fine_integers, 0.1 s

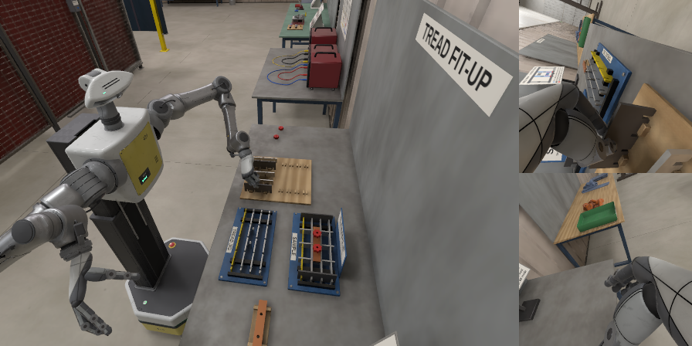R 340 -531 315, 78 3 -62, -19 -94 -29, 104, tips 9 -10 133, 25 112 135, 7 113 135, -11 113 131. L 538 181 48, 57 -8 -82, 2 100 -8, 0, tips 17 -44 134, 18 -58 135, 7 -47 76, -11 -44 68. Base. Camera 730 -753 959, -14 74 -66, 99 17 -3
33995,-53145,31481,-26340,4563,-12665,10370,876,-996,13307,2490,11224,13492,653,11267,13535,-1139,11307,13135,53751,18086,4819,-73,25281,-1140,0,1744,-4365,13373,1810,-5811,13517,657,-4715,7572,-1081,-4381,6781,0,0,0

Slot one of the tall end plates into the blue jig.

33986,-53144,31480,-26335,4559,-12683,10370,877,-993,13308,2491,11221,13493,655,11266,13535,-1140,11305,13136,53646,17963,4847,-70,25280,-1140,0,2111,-7504,11793,2389,-2714,11811,656,-4715,7341,-1081,-4381,6479,-4,0,0
